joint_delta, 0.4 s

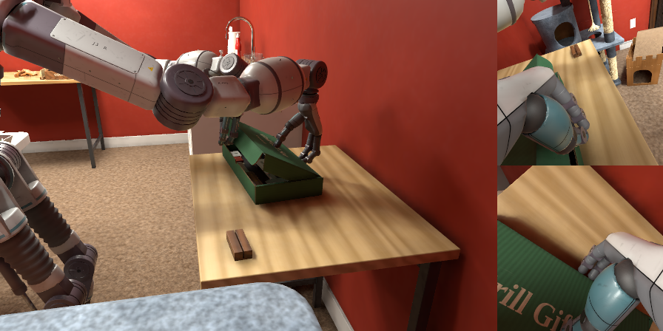R joints 74 5 -53 52 46 -94 27, 787 28 84, -59 -8 -80, 79 12 -60, 87, tips 21 5 154, 30 112 154, 5 112 154. L joints 57 42 -52 100 90 -75 -35, 576 94 113, -24 -3 -97, -12 99 0, 0, tips 21 -50 152, 29 -65 154, 6 -62 153. Torso joints 535. Base. Camera 459 -1064 502, 16 91 -38, 98 -17 -1

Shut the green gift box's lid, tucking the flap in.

R494505499514496504506501t500499500i500499501m500499500 L476527499569373590484501t501497500i500502499m500499501
